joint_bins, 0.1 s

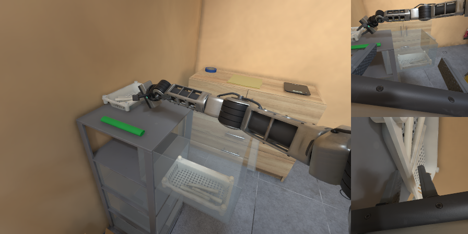R joints 75 39 -65 33 -134 32 -73, 733 -528 260, 80 -34 -50, 53 0 85, 30. L joints 52 25 -23 75 123 -89 103, 490 79 381, -21 -97 -7, -94 22 -25, 110. Torso joints 343. Camera 253 64 619, 37 -76 -52, -89 -46 4

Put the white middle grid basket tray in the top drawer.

129 130 129 130 135 135 119 44 128 128 128 128 128 128 128 255 128
